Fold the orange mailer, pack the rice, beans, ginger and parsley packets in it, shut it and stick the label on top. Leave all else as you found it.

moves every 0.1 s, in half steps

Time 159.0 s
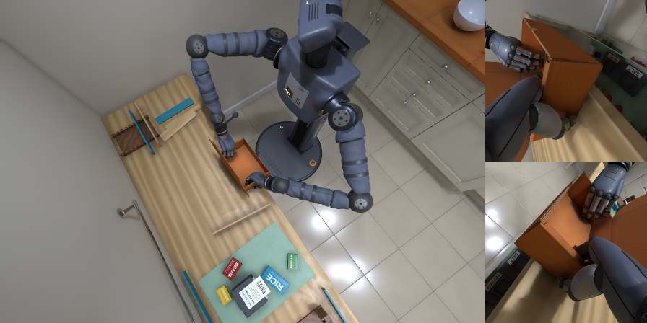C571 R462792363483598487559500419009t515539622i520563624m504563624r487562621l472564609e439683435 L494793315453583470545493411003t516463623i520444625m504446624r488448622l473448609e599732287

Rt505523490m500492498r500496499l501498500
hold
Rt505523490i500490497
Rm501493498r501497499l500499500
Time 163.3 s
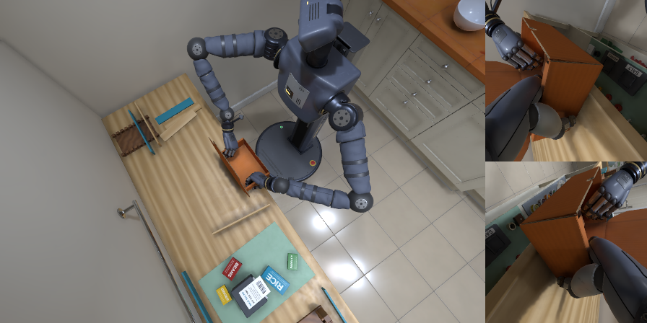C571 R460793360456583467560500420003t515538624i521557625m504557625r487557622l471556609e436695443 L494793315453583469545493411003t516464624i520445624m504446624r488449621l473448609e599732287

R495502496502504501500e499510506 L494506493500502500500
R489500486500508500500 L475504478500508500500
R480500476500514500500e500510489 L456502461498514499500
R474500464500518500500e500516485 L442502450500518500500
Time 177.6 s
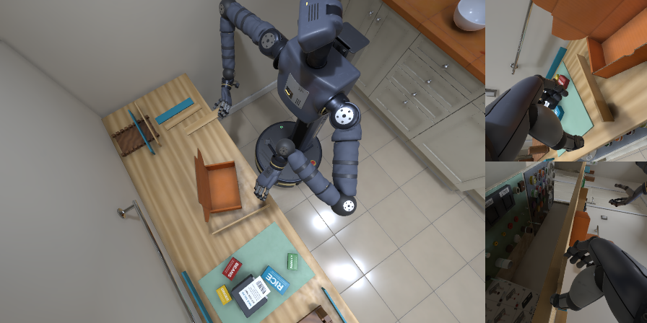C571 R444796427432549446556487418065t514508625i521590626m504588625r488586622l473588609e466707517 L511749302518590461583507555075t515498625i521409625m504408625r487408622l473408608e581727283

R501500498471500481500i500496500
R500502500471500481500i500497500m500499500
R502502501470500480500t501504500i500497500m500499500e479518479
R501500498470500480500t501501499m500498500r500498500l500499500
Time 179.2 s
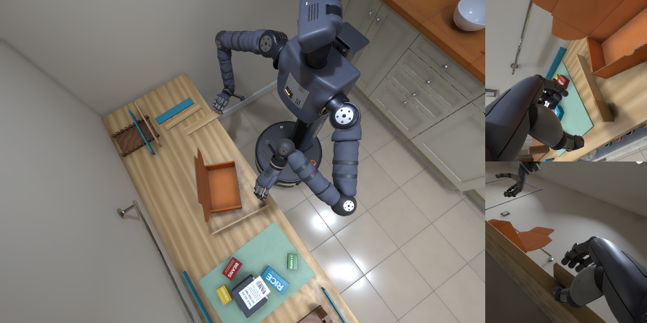C571 R445796425456516412518405473039t515520624i521574625m504576625r488575622l473578610e458736497 L511749302518590461583507555075t515498625i521409625m504408625r487408622l473408608e582727283

R500504500470502480500t500503500i500496500l500497500
R501504498471500481500t500502500i500496500m500496500r500495499l500497500e520544485
R501506498471500481500m500496500l500496500
R502506501473500481500i500499500m499500500e526542490
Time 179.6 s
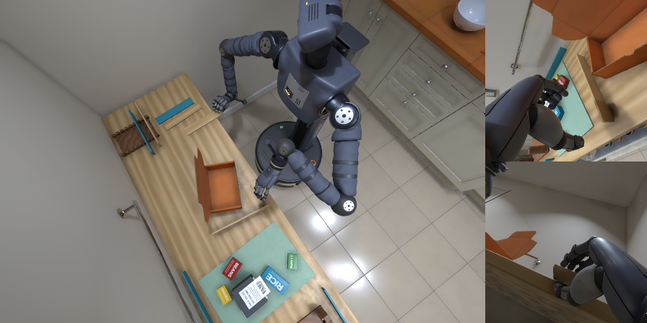C571 R445797425458503410503400495030t515525624i521569625m504571625r488570621l473572610e461745493 L511749302518590461583507555075t515498625i521409625m504408625r487408622l473408608e581727283

R501502498483500488500t501510498i500494499m500498500r500499500
R500500500t500502500i500498500m500499500
R498500499500502500500t500510498i500494499m500496499
R500500500t499495501i500503500m500498500
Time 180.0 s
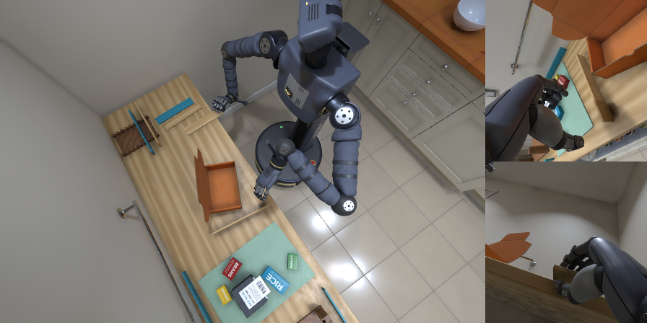C571 R445797425457500410500400500019t516532623i521564625m504568625r488569621l473571610e464748492 L511749302518590461583507555075t515498625i521409625m504408625r487408622l473408608e582727283

hold
Rt500498502i500498501m500498501r500497500l500496500
Ri500497501m500496501r500496500
Rt500504500i500496500m500495500r500496500l500495500
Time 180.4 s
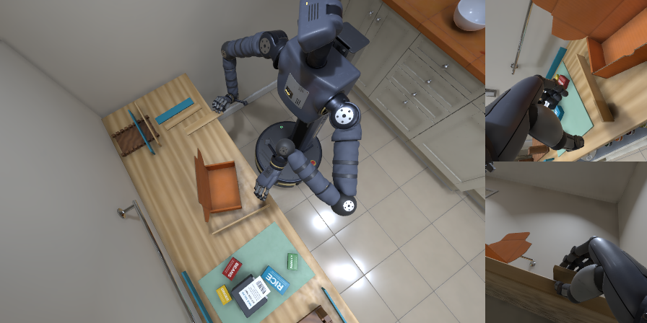C571 R445797425457500410500400500020t515529625i521564626m504565626r488566621l473568610e464748493 L511749302518590461583507555075t515498625i521409625m504408625r487408622l473408608e582727283

Rt500506500i500494500m500494500r500496500l500495500
Ri500494500m500494500r500496500l500494500
Rt500505500i500494500m500495500r500496500l500494500
Rt500505500i500494500m500494500r500496500l500494500
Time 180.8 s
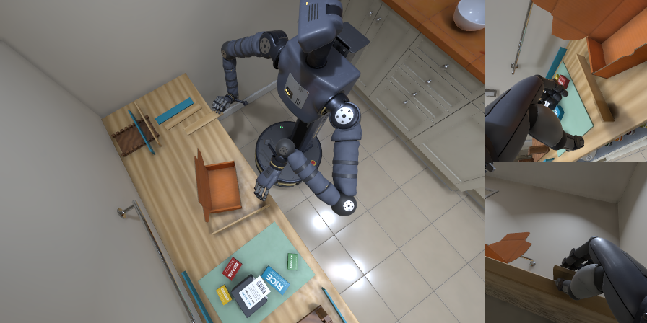C571 R445797425457500410500400500009t515534625i521559626m504559626r488562621l473561610e464748493 L511749302518590461583507555075t515498625i521409625m504408625r487408622l473408608e582727283

Rt500505500i500499500m500494500r500496500l500494500
Rt500505499m500499499r500496500l500494500
Rt500506498i500494498m500497498r500491500l500494499
Rt502517493i499486495m500494496r500491500
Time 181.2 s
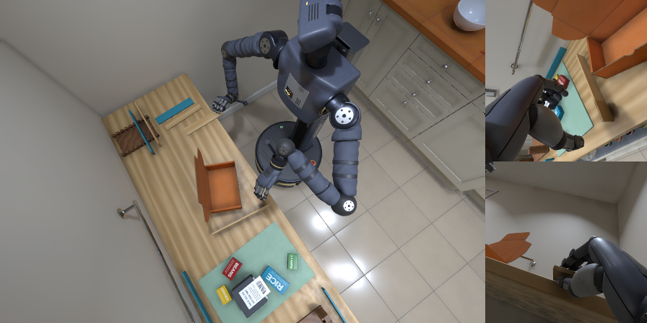C571 R445797425457500410500400500004t515538624i521557626m504557626r487556623l473553609e464748493 L511749302518590461583507555075t515498625i521409625m504408625r487408622l473408608e582727283

Rt503526488i499481493m500490496r501495498l500498500
Rt504530485i498481492m501490495r501492497
Rm501491496
Rt503529486r501493497
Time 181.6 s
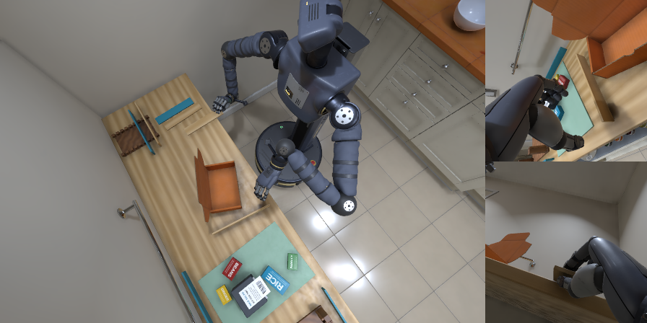C571 R445797425457500410501400500002t515539624i516556626m504556625r487555623l473552609e464748493 L511749302518590461583507555075t515498625i521409625m504408625r487408622l473408608e582727283

Rr502492497
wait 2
R500496500512500508500e499486517
R500492500523500517500
R500488500528500521500
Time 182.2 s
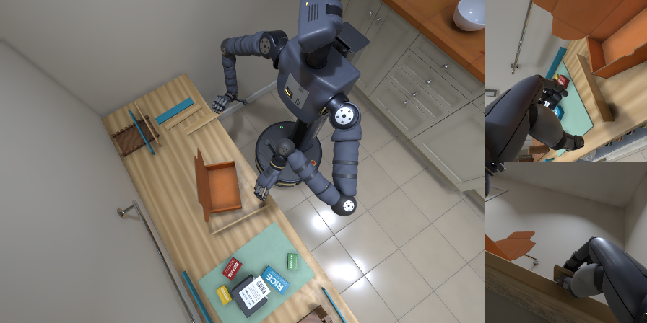C571 R445796425456505410507401491001t516539624i516556626m504555625r488552622l473552609e463745496 L511749302518590461583507555075t515498625i521409625m504408625r487408622l473408608e581727283

R500488500529500519500t502529486i503480492m500493497r500496498
R499490502529500519500
R500492500530500520500
R500492500530500520500t498529486i496484493m501495498
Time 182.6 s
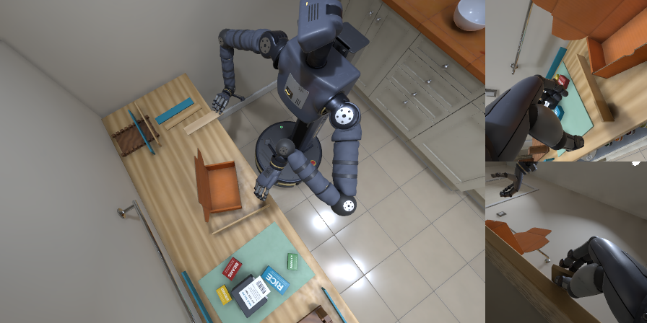C571 R445794425454518413522407470002t519537624i526555626m504554625r487553622l473552609e461735502 L511749302518590461583507555075t515498625i521409625m504408625r487408622l473408608e581727283

R502492501529500519500
R502492501529500519500
R500492500530500520500
R500492500530500520500i496483492m500494497
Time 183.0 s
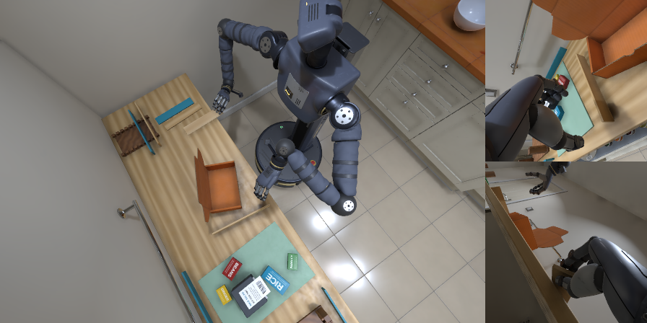C571 R445793425450529418535421450002t518538624i523556626m505555625r487553622l473552609e462726508 L511749302518590461583507555075t515498625i521409625m504408625r487408622l473408608e581727283

R500494500529500519500
R501494498529500519500
R501494498529500519500t500529486i502480491
R500496500529500518500
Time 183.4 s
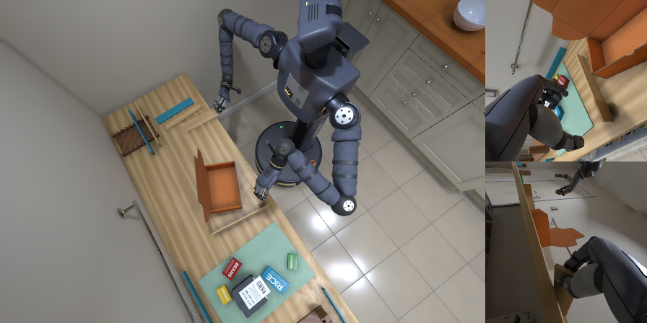C571 R445792425445538426546440435001t516539624i517556626m504554625r488550621l473552609e463717512 L511749302518590461583507555075t515498625i521409625m504408625r487408622l473408608e581727283

R502496501529500518500
R501494498529500519500
R499494497530500520500
R497496497530500520500t499529486i502479491
